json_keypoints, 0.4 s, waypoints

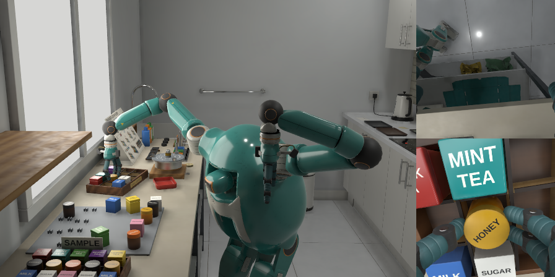R 274 -650 62, 0 1 -100, -87 -49 -1, 36, tips 0 -27 145, 12 26 146, -12 27 147. L 267 359 272, -1 0 -100, 76 65 0, 126, tips 0 75 145, 12 -74 147, -12 -74 147. Base. Camera 1205 1229 722, -61 -76 -23, -78 63 0
{"right": {"points": [273.3, -650.4, 181.6, 298.2, -635.7, 61.8, 249.1, -663.5, 61.4], "thumb": [0.0, -27.3, 145.3], "index": [11.5, 25.7, 146.4], "middle": [-11.5, 26.8, 146.8]}, "left": {"points": [267.8, 359.3, 392.3, 322.5, 407.1, 272.1, 211.8, 311.8, 272.6], "thumb": [0.0, 75.1, 145.4], "index": [11.5, -74.0, 146.6], "middle": [-11.5, -74.0, 146.6]}, "base": [0.0, 0.0, 0.000]}

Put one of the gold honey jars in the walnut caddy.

{"right": {"points": [273.2, -650.2, 180.8, 301.4, -633.6, 61.0, 245.6, -665.2, 60.6], "thumb": [0.0, -31.5, 145.4], "index": [11.5, 29.8, 146.5], "middle": [-11.5, 30.8, 146.9]}, "left": {"points": [267.7, 359.5, 392.5, 322.4, 407.2, 272.3, 211.7, 312.0, 272.8]}, "base": [0.1, 0.2, 0.000]}
